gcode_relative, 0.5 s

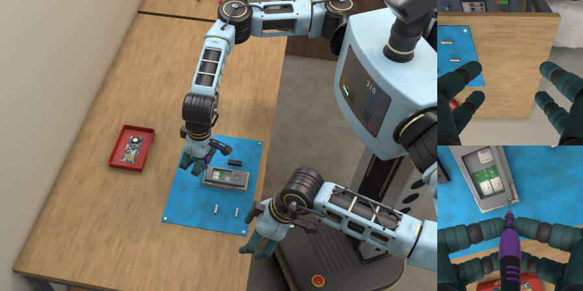R 516 -62 76, 2 0 -100, 73 68 1, 3, tips 18 -10 107, 19 9 107, -19 5 109, -19 -5 109. L 478 233 178, 31 -17 -94, 49 87 0, 58, tips 19 37 131, 19 -36 131, -19 -37 131, -19 36 131. Base. Camera 707 680 1135, -19 -59 -79, -95 31 0

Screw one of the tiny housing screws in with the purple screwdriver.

T1 G91 G1 X0.0 Y0.0 Z0.0 A0.0 B0.0 C0.0 S0.0
T2 G91 G1 X0.0 Y0.0 Z0.0 A0.0 B0.0 C0.0 S58.0
